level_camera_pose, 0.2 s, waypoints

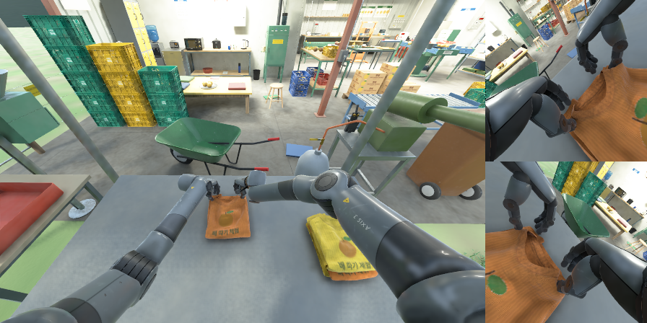R -14 714 532, -7 99 -8, -47 4 88, 29, tips 17 24 124, 26 69 125, 6 70 125, -15 70 121. L -153 714 522, 10 99 -7, -35 -3 -94, 29, tips 17 -24 123, 26 -69 124, 6 -69 125, -15 -69 121. Base. Head 0 42. Camera 761, 0 67 74, 100 0 0
R496679383493599492453504588029t500500500i500500500m500500500r500500500 L462678381510599493465497406029t500500500i500500500m500500500r500500500 B500500500 E500500

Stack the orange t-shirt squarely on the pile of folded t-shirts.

R496679387493600498453499588029i500500499r501499499 L462679384510599499465503406029
